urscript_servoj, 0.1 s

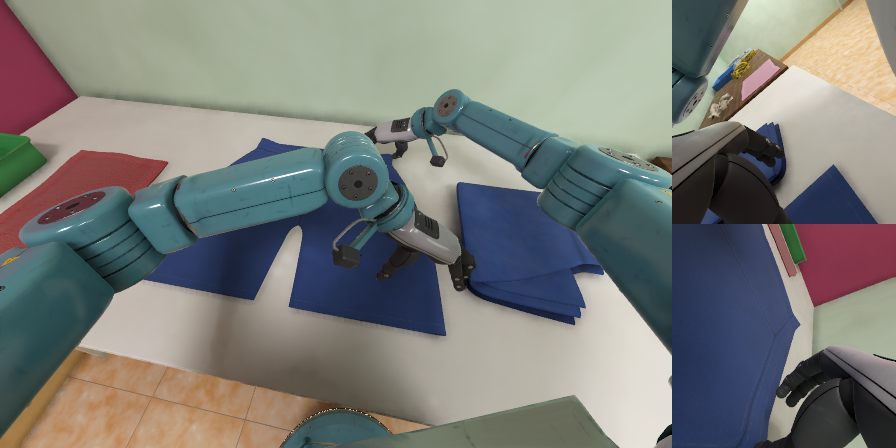R joints 81 31 -74 46 107 -40 -77, 733 -241 842, 43 -5 -90, 40 91 14, 50, tips 15 15 124, 21 79 126, 4 80 125. L joints 83 -1 -81 93 87 -62 -18, 335 -176 906, -7 -5 -100, 30 95 -7, 96, tips 15 12 123, 21 -106 124, 4 -106 125. Torso joints 241. Base. Head -10 52. Camera 170 -13 1288, 61 -11 -79, -17 -99 0
servoj([1.4109, 0.5343, -1.2871, 0.7975, 1.8680, -0.6984, -1.3422]) # right
rq_move(123) # right
set_thumb([0.015, 0.015, 0.124]) # right
set_index([0.021, 0.079, 0.126]) # right
set_middle([0.004, 0.080, 0.125]) # right
servoj([1.4448, -0.0258, -1.4097, 1.6215, 1.5192, -1.0755, -0.3062]) # left
rq_move(0) # left
set_thumb([0.015, 0.012, 0.123]) # left
set_index([0.021, -0.106, 0.124]) # left
set_middle([0.004, -0.106, 0.125]) # left
set_torso([0.241])
set_base([0.000, 0.000, 0.0000])
set_head([-0.1733, 0.9063])

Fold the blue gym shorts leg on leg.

servoj([1.4123, 0.5339, -1.2868, 0.7965, 1.8684, -0.6995, -1.3422]) # right
set_index([0.021, 0.079, 0.125]) # right
servoj([1.4870, -0.0556, -1.4661, 1.6120, 1.5175, -1.0641, -0.3233]) # left
set_base([0.000, 0.000, -0.0001])
